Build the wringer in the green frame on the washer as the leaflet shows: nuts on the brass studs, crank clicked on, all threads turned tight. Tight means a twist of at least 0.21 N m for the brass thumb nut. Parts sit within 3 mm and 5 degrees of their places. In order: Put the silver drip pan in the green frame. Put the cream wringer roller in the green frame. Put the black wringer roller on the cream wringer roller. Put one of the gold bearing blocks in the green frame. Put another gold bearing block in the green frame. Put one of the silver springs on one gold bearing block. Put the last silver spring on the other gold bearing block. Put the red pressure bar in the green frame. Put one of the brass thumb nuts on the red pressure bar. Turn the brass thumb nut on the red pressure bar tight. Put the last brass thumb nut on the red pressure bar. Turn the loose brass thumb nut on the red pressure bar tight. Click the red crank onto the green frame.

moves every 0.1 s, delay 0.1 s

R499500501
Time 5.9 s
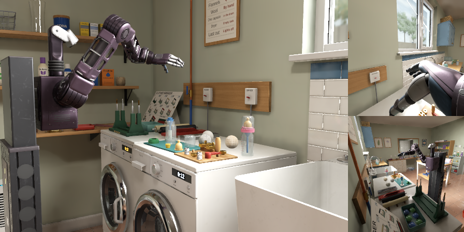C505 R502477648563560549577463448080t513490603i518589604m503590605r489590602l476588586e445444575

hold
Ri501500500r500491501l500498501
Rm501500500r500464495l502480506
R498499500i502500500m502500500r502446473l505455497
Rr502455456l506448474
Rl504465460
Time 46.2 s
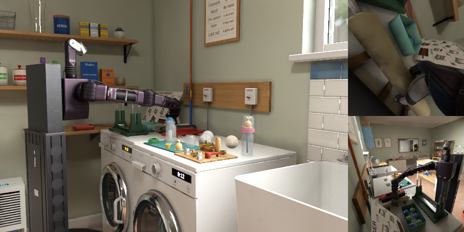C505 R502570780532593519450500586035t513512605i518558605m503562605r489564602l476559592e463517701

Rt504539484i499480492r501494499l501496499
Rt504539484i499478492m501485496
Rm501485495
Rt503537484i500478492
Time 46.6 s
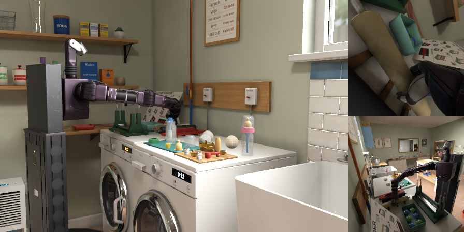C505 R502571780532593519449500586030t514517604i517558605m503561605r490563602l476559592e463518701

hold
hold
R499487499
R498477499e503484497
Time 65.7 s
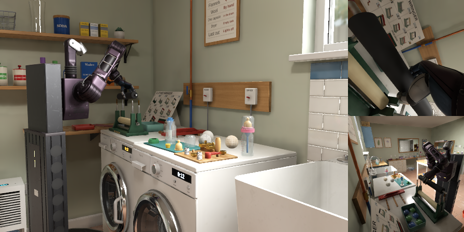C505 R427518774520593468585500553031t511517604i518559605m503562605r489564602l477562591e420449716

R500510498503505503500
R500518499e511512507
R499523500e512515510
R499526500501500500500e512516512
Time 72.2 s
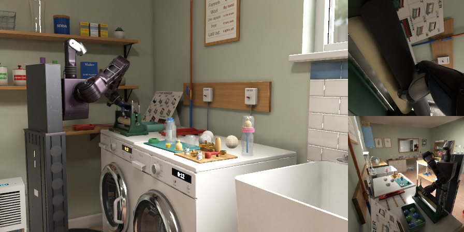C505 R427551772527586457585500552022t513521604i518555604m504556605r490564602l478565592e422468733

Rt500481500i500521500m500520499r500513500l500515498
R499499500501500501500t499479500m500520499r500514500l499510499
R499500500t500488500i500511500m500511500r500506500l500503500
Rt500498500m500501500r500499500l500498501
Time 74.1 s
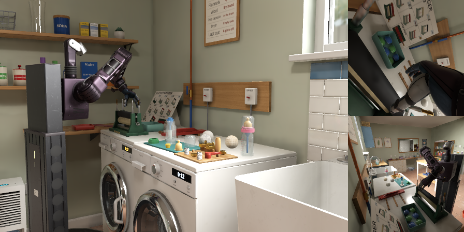C505 R434530773512592462583512555078t513494604i518584605m504585605r490585602l476583588e427458721

R556475468503497519500e549504439
R558482466503498518500e546515442
R559490465504498517500e540521446
R559495464506499517500e534526449
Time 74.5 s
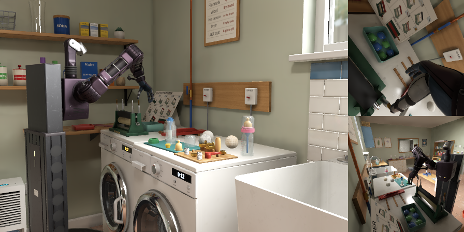C505 R456520760488594467575531559078t513494604i518584605m504585605r490585602l476584588e446457696

R558501463508499515500e529529453
R557507462509500513500
R555512462511501510500
R554516462512501508500
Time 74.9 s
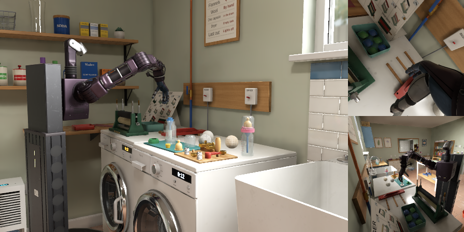C505 R480522745468592478567538564078t513494604i518584605m504585605r490585602l476584588e458469677

R552520461514502506500
R550524460516502504500
R547527459518503501500
R545528458519503498500
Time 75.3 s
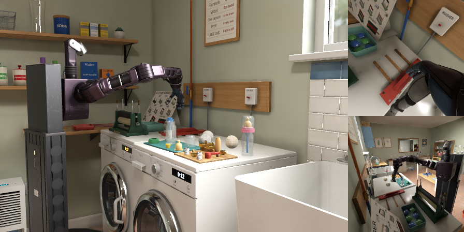C505 R501530730460592498565530570078t513494604i518584605m504585605r490585602l476584588e464484661

R541528457519504496500e498531467
R537526458518503495500e496528473
R530522464515503495500e497522482
R523517470512502497500
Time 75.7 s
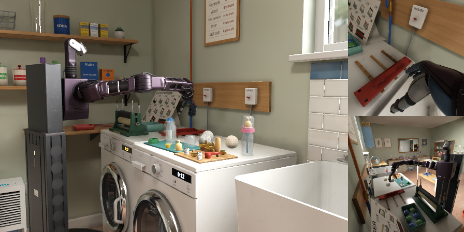C505 R518541713465590524569508572078t513494604i518584605m504585605r490585602l476584588e464497648

R515511479507501499500
R509507486504500500500
R504503494502500500500
hold
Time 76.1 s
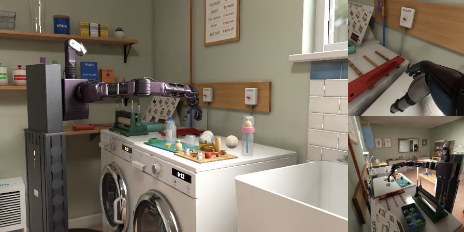C505 R525546705467588533570500571078t513494604i518584605m504585605r490585602l476584588e463502646

hold
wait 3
R498499501
hold
hold
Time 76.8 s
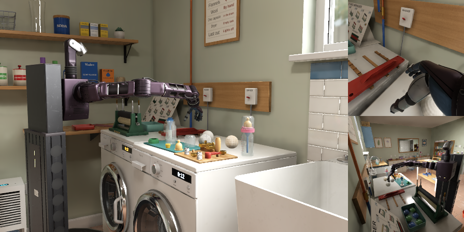C505 R525546705467588534570500571078t513494604i518584605m504585605r490585602l476584588e463503646

hold
B499498499
B498491494
R499500500 B495480488
B492470481
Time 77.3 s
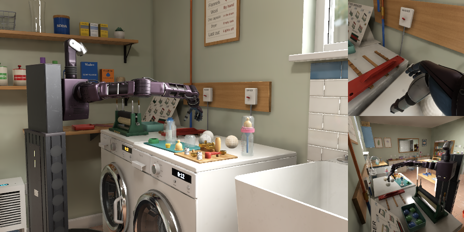C505 R525546704467588534571500571078t513494604i518584605m504585605r490585602l476584588e464503645

B489461476
B488454471
B486449468
B485446466
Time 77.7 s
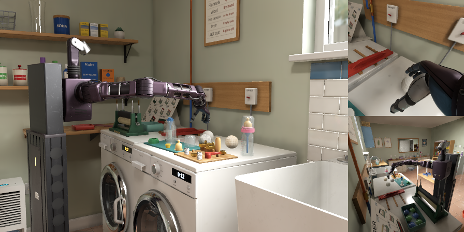C505 R534546678469588536575500566078t513494604i518584605m504585605r490585602l476584588e469503623

B484445465
B485447466
B486449468
B487454471
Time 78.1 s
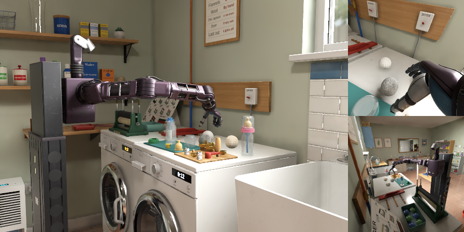C505 R544546638473588539582500558078t513494604i518584605m504585605r490585602l476584588e473503591

B489462476
B492469481
B495479487
B498489493
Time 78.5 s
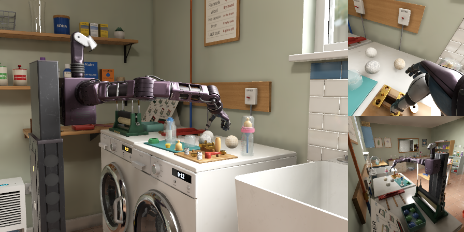C505 R548546608476588541586499551078t513494604i518584605m504585605r490585602l476584588e474503567

hold
hold
hold
hold
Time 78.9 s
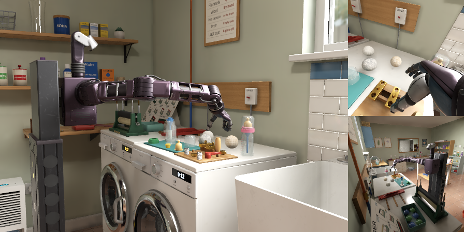C505 R548546604476588541586500550078t513494604i518584605m504585605r490585602l476584588e474503563

R499511501
R498523504
R497531506
R497533507
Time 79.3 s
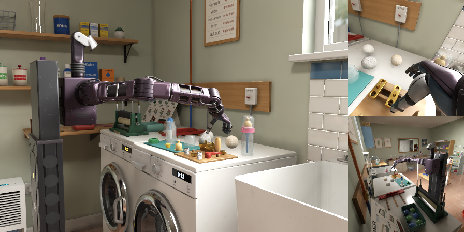C505 R548551605476588541586500550078t513494604i518584605m504585605r490585602l476584588e474504563

R496530508
R495525508
R494520509
R494516508
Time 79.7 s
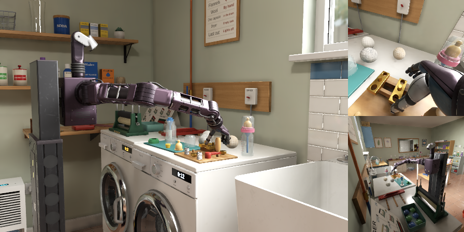C505 R547563608476588541586500550078t513494604i518584605m504585605r490585602l476584588e475509564

R496509505
R498503502
hold
hold
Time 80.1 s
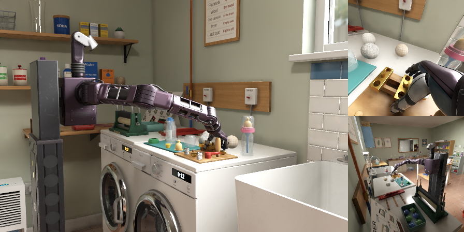C505 R546568609476588541586500550078t513494604i518584605m504585605r490585602l476584588e475511564

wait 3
Rt500512500i500488500m500488500r500488500l500491504
Rt500506501i500497500m500498500r500494500l500495502
Rt500504500i500497500m500496500l500497501
Rt500497500i500496500m500495500r500496500l500497501
Ri500495500m500495500l500498501
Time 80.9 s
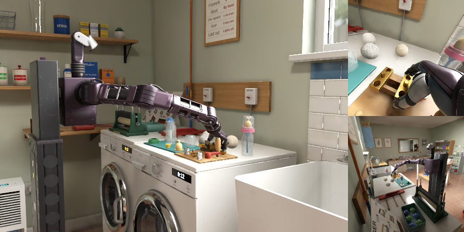C505 R546568609476588541586500550067t513500605i518579605m504580605r490578602l477577591e475511564

Rm500495500
Rt500503500i500501500m499500500
Rt500511501i500497500m500498500
Rt500503500i500498500
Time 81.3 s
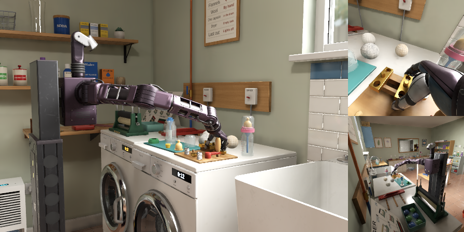C505 R546568609476588541586500550062t513499605i518575605m503574605r490573602l477575592e475511564

Rt500498500i500501500m500499500r500499500l500499500
Rt500504500i500497500m500498500r500496500l500496500
Rt501513500i500494500m500496500
Rt501519500i500491500m500495500
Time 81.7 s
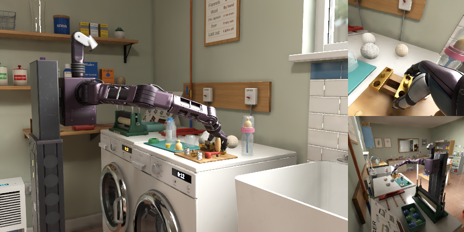C505 R546568609476588541586500550060t513501605i518574605m503574605r490571602l477572592e475511564

hold
Rt500517499i500490499m500493499r500498500l500499500
Rt500516499
hold
Ri499490500
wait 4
R499498500
hold
hold
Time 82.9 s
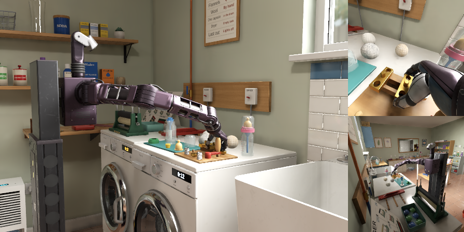C505 R546568609476588541586500550057t512503605i517573605m503573605r490568602l477570592e475511564

hold
R498488501
R498478502
R495470506500499500500
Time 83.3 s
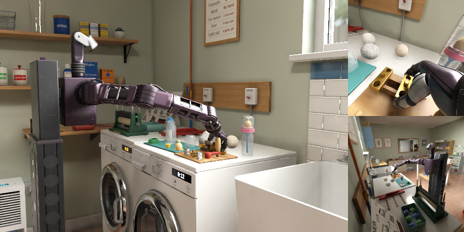C505 R546566609476588541586500550057t512503605i517573605m503573605r490568602l477570592e475510564

R490467513499498501500
R482465528499496501500
R474467541499495501500
R468470550499494502500
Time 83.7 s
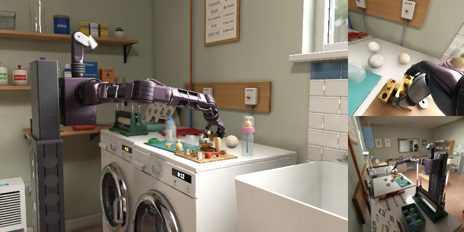C505 R543554615475588540585501553057t512503605i517573605m503573605r490568602l477570592e473505561

R466473553499495502500e502487504
R465475554500495502500e504484508
R464477554500495501500
R464478554499495501500
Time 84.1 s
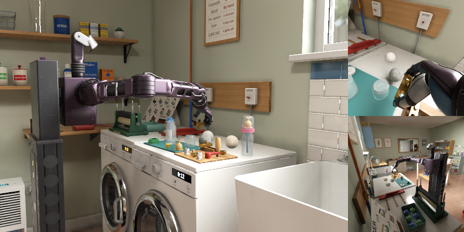C505 R529543636470588537581503559057t512503605i517573605m503573605r490568602l477570592e473500562

R464479554499496501500
R463479555499496501500e510478524
R462480554499497501500e510476528
R462481554499497501500e509475532
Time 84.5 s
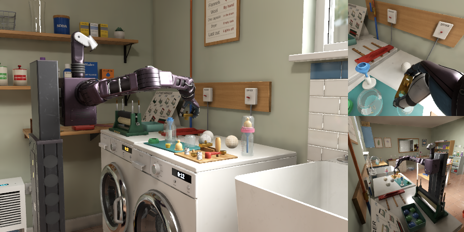C505 R515535657467588533577505563057t512503605i517573605m503573605r490568602l477570592e477492570

R461482554e508475536
R461482553e505473538
R461482553500499500500e503473542
R461482552500500500500e500473545
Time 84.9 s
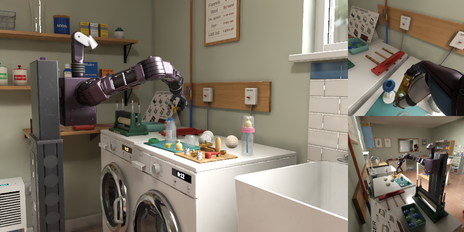C505 R500528679465588531575507565057t512503605i517573605m503573605r490568602l477570592e480481585

R460482552e496473547
R459483552501502499500
R458483552501503499500
R457484552501503499500e483476552
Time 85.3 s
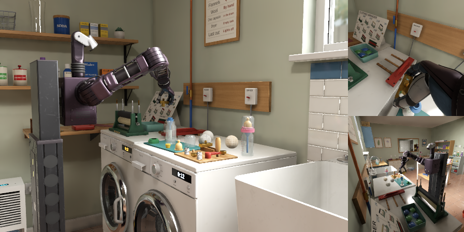C505 R484521700465589531576507565057t512503605i517573605m503573605r490568602l477570592e479470605

R457484551501504499500e478478552
R457484550502505499500e473480551
R457484549502505498500e470483550
R456484549502506498500e466487550
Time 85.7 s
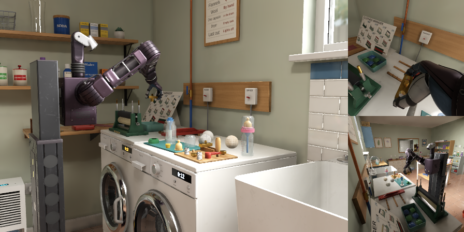C505 R467515722468589534579505561057t512503605i517573605m503573605r490568602l477570592e470461626

R456484548502506498500
R457486545503506498500e471503545
R462488540503505498500e480513540
R469490532e486516534
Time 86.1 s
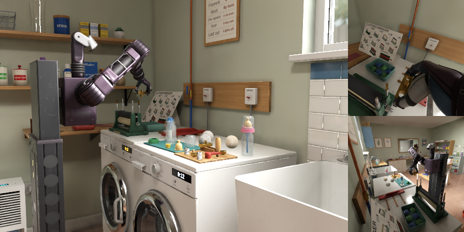C505 R450509741474589538584502554057t512503605i517573605m503573605r490568602l477570592e457458646

R476492524501502500500e489514526
R484494516e492511517
R490496509501501500500e496508511
R495497504
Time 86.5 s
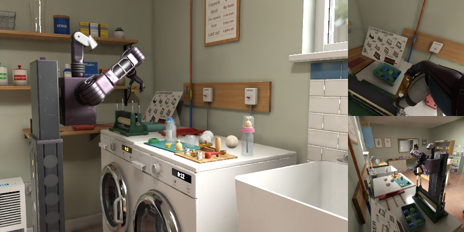C505 R440506752476588540586500551057t512503605i517573605m503573605r490568602l477570592e452464657

hold
hold
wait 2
R500499499
R500500498
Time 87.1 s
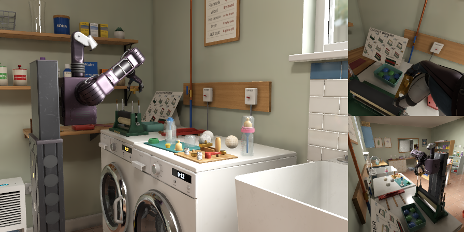C505 R439505753476588541586500551057t512503605i517573605m503573605r490568602l477570592e452465659

R500500498
hold
hold
hold
Rt502517500i501490500 B500503500
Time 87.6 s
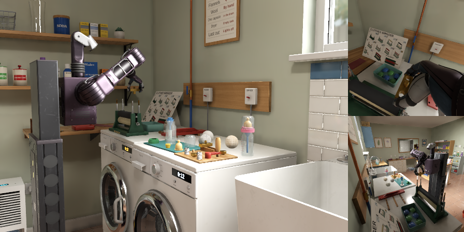C505 R439506753476588541586500551057t512503605i517573605m503573605r490568602l477570592e452465658

B500512500
B500525500
B500538499
B500549499
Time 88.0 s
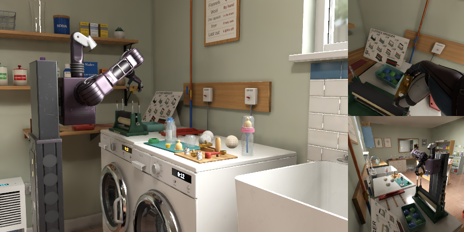C505 R436505758476588541586500551057t513503605i518573605m503573605r490568602l477570592e450465663

B500558499
B500563499
B500563499
B500563499
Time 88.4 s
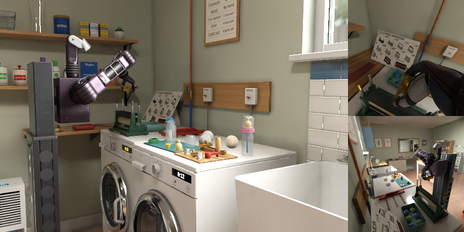C505 R423506780476588541586500551057t513503605i518573605m503573605r490568602l477570592e438465682

B500559499
B500552499
B500542499
B500530499
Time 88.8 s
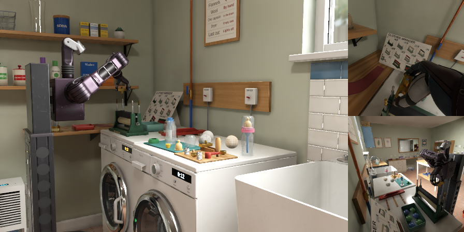C505 R411506801476588541586500550057t513503605i518573605m503573605r490568602l477570592e425465704

B500517500
hold
hold
hold
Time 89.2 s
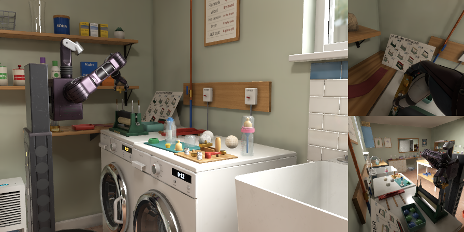C505 R408506806476588541586500550057t513503605i518573605m503573605r490568602l477570592e421465711

hold
hold
hold
hold
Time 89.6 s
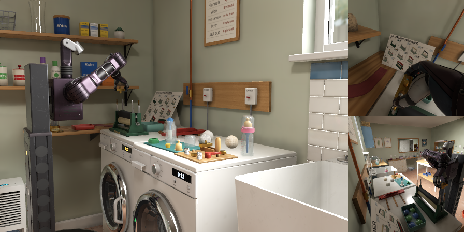C505 R408506806476588541586500550057t513503605i518573605m503573605r490568602l477570592e421465711

hold
hold
hold
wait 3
R497505502e502507504
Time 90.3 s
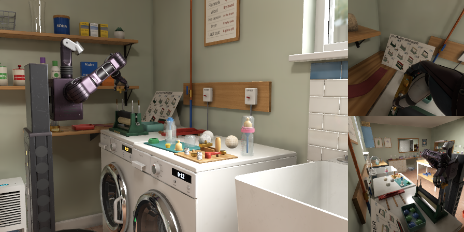C505 R408506806476588541586500550057t513503605i518573605m503573605r490568602l477570592e421465711

R496511505e504514508
R496516504e507518508
R498518502e510520506
R499519499e511521505
